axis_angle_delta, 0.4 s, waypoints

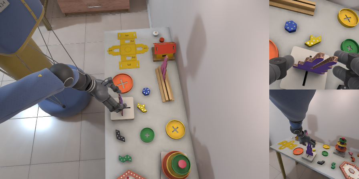R 759 -282 163, 57 14 -81, 45 -88 16, 69, tips 0 -47 176, 15 44 178, -15 45 178. Base. Camera 930 -604 1038, -11 40 -91, 97 24 -2

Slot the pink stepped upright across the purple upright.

position: 4.6 5.8 10.1; rotation: 0.19 -0.02 0.98 2.2; gripper: 6.9; thumb: 0.0 0.0 0.0; index: 0.0 0.0 0.0; middle: 0.0 0.0 0.0
base: 0.0 0.0 0.0
